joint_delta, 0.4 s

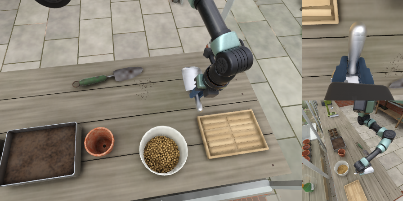R joints -58 91 104 90 88 87 -160, 466 131 143, -17 8 -98, -78 -63 8, 17. Torso joints 693. Camera 504 -207 693, -25 36 -90, 80 60 2

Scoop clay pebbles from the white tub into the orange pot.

R549503445568473509569483
